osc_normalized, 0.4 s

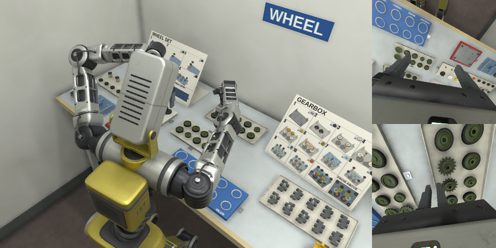R 608 -69 49, 0 0 -100, 98 -19 0, 14. L 323 109 309, 0 0 -100, 0 100 0, 110. Base. Camera -424 -460 1045, 63 37 -68, 51 -86 0

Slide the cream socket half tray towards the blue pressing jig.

[-0.030, -0.112, -0.090, 0.000, 0.000, 0.000, 0.75, 0.000, 0.000, 0.000, 0.000, 0.000, 0.000, -1.00, 0.000, 0.000, 0.000]
